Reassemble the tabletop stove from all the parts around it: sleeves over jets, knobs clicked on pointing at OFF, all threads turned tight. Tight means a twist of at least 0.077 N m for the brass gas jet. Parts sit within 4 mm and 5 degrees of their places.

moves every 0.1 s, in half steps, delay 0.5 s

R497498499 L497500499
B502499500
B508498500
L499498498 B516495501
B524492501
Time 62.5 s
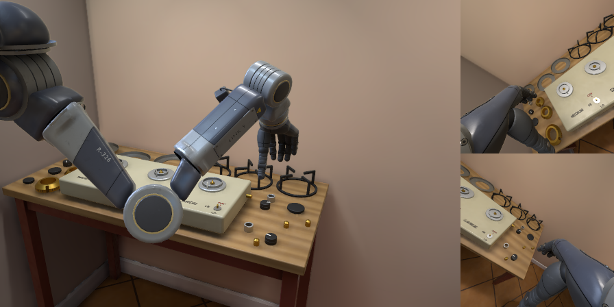C522 R523580439500600500538500592096t515488623i521606624m504606625r487607622l472604602e469576376 L358575528500600500462500408096t515512623i521394624m504394625r487393622l472396602e286569487

B531490501
B538488502
B544486502
B548485502
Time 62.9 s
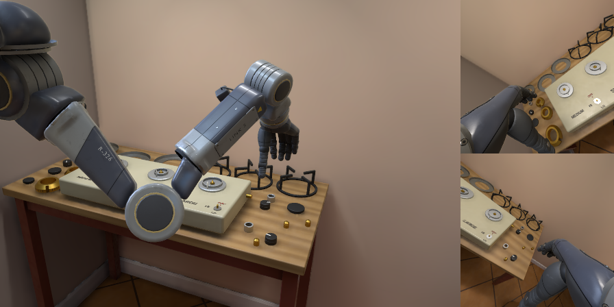C522 R524580440500600500538500592096t515488623i521606624m504606625r487607622l472604602e470576378 L359574529500600500462500408096t515512623i521394624m504394625r487393622l472396602e287569489

B552484502
B555483503
B557482503
B558482503
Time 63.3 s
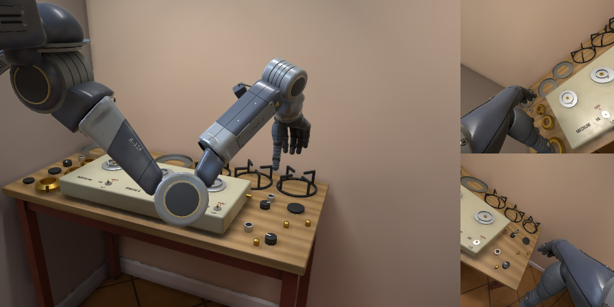C522 R534580453500600500538500593096t515488623i521606624m504606625r487607622l472604602e479576388 L369575541500600500462500407096t515512623i521394624m504394625r487393622l472396602e295569499

B558482502
B557482502
B554483502
B550484503
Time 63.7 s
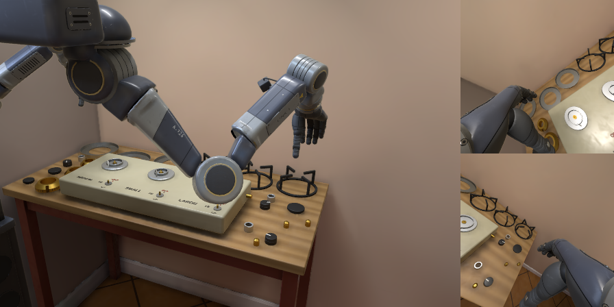C522 R549580473500600500537500593096t515488623i521606624m504606625r487607622l472604602e494576407 L383575560500600500463500407096t515512623i521394624m504394625r487393622l472396602e309568516

B545486502
B540487502
B534489501
B528491501
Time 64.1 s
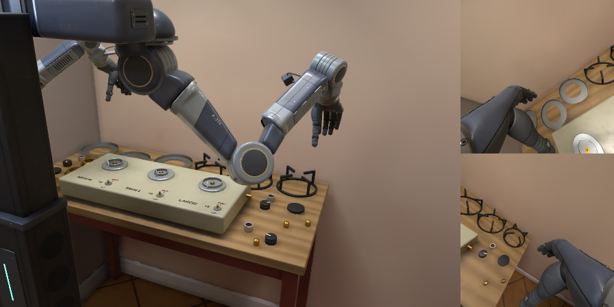C522 R566580495500600500536500593096t515488623i521606624m504606625r487607622l472604602e511576429 L399575580500600500464500407096t515512623i521394624m504394625r487393622l472396602e325568536

B520494501
B512497501
hold
hold
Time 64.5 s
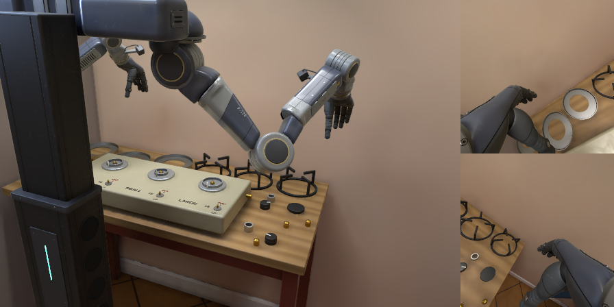C522 R578580512500600500536500593096t515488623i521606624m504606625r487607622l472604602e524576446 L411575596500600500464500407096t515512623i521394624m504394625r487393622l472396602e338569552

hold
hold
L502502504
hold
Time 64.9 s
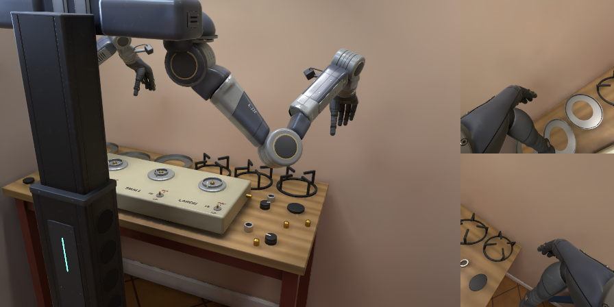C522 R583580519500600500535500594096t515488623i521606624m504606625r487607622l472604602e530576454 L415575602500600500464500407096t515512623i521394624m504394625r487393622l472396602e343569560

hold
hold
hold
hold
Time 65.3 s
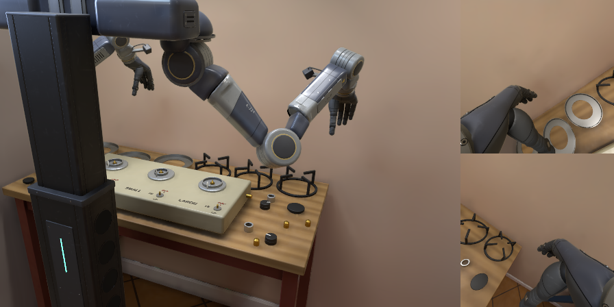C522 R582580518500600500536500593096t515488623i521606624m504606625r487607622l472604602e530576454 L414574601500600500465500407096t515512623i521394624m504394625r487393622l472396602e343569560

R497500499 L497502499
R498510501e501510502 L500512500e501512502
R498526501e501526502 L497526499e501526502
R499536498e501538502 L497536499e501536502
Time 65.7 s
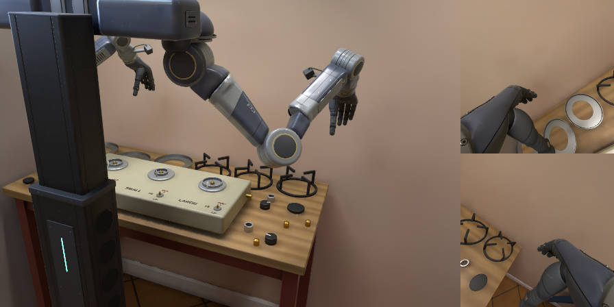C522 R582580518500600500535500594096t515488623i521606624m504606625r487607622l472604602e530576454 L415575602500600500464500407096t515512623i521394624m504394625r487393622l472396602e344569560

R498534496e503536501 L497534499e501536502
R496522497e503524501 L499522498e501524502
L498508496
hold
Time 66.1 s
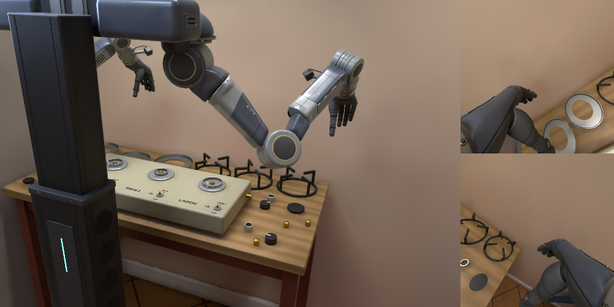C522 R582581518500600500535500593096t515488623i521606624m504606625r487607622l472604602e530577454 L415576602500600500464500407096t515512623i521394624m504394625r487393622l472396602e344570560

hold
hold
hold
E503504
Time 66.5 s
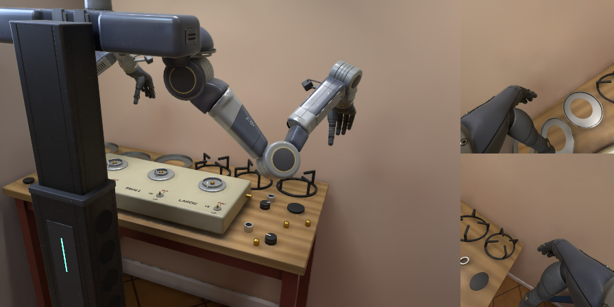C522 R582588518500600500535500593096t515488623i521606624m504606625r487607622l472604602e530584454 L415583602500600500465500407096t515512623i521394624m504394625r487393622l472396602e344577560

E512519
E521535
E524540
E517529
hold
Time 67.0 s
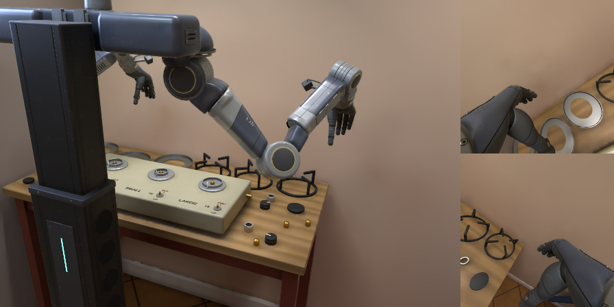C522 R582588518500600500535500593096t515488623i521606624m504606625r487607622l472604602e530584454 L415583602500600500464500407096t515512623i521394624m504394625r487393622l472396602e344577560

hold
hold
hold
hold
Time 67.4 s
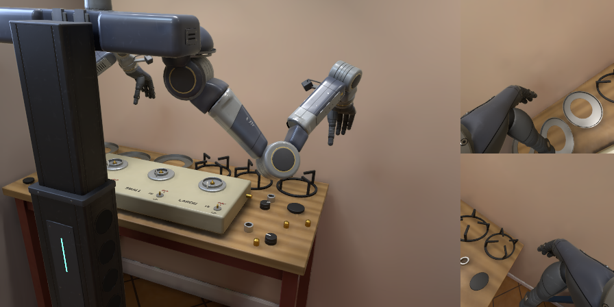C522 R582588518500600500535500593096t515488623i521606624m504606625r487607622l472604602e530584454 L415583602500600500464500407096t515512623i521394624m504394625r487393622l472396602e344577560

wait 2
Lr500504501
Li501500500m501500500r500524499l501512505
Li502500500m502500500r501558481l504543504
Lr502560455l507563481
Li502500500r503540449l506551456
Ll503524456
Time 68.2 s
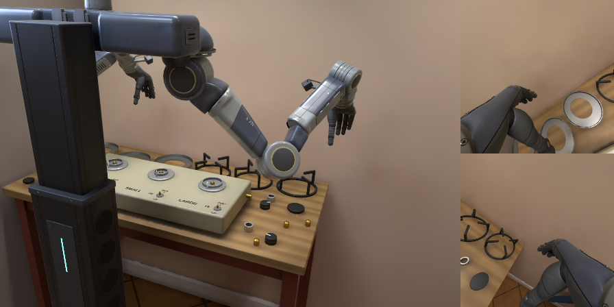C522 R582588518500600500535500593096t515488623i521606624m504606625r487607622l472604602e530584454 L415583602500600500464500407096t515512623i521394624m504394625r487393622l472396602e344577560

Lr501501487l500502474
Lr500500497l500500494
L491502499500498500500t500495501i500509501m500506500r500499496l500499497
L473514497500488500500t500488501i500515501m500512500
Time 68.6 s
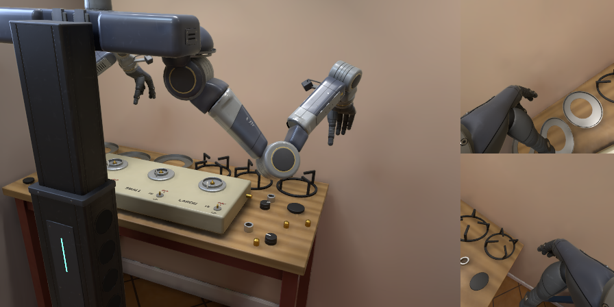C522 R582588518500600500535500593096t515488623i521606624m504606625r487607622l472604602e530584454 L415583602500600500464500407096t515512623i523395624m506394625r488448604l476438606e344577560

L456526496500478500500i500514500m500512500
L443534496500468500500t500487500i500511500m500512500
L436538494500464500500t500487500i500512500m500512500
L434542495500462500500t500486500i500507500m500512500
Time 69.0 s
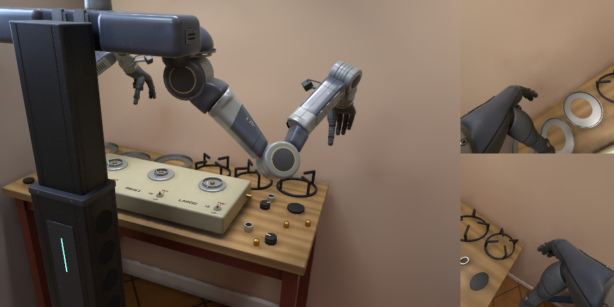C522 R582588518500600500535500593096t515488623i521606624m504606625r487607622l472604602e530584454 L415583602500600500465500406096t515512623i524395624m506394625r490461569l478462562e344577560

L434542495500462500500t500494500i500505500m500511500e481530450
L434540495500464500500t500496500i500504500m500505500
L434540495500464500500t500501500i500501500m501500500
L434540495501462502500t500487499i499507500m500505499r500500499l501500498
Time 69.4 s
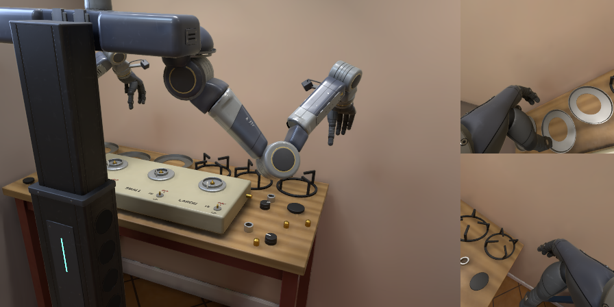C522 R582588518500600500535500593096t515488623i521606624m504606625r487607622l472604602e530584454 L407588602500600500479500402076t515500624i524411625m506407625r490460566l478461560e341582554

L434542495501462502500t500497500i500501500m500502500r500500501l501500500
L434542495500462500500t501487499i500507499m500508499r500500499l501500499e497522454
L434540495500464500500t500504500i500498500m500499500r500500501l500500501
L434540495500464500500i500498500
